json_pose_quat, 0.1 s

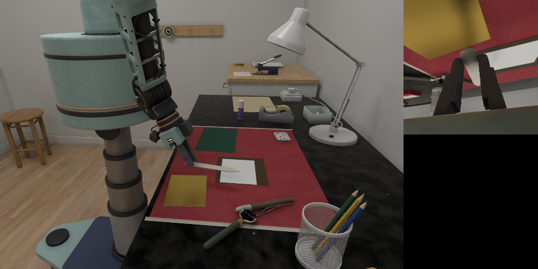R 320 -224 50, 46 -7 -89, 15 99 0, 18. Camera 412 -828 418, -11 91 -41, 99 11 -1
{"arm": {"position": [0.320, -0.224, 0.050], "rotation": [0.238, 0.074, 0.968, -0.017], "gripper": 0.018}}

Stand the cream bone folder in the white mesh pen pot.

{"arm": {"position": [0.323, -0.238, 0.055], "rotation": [0.236, 0.033, 0.970, -0.048], "gripper": 0.000}}
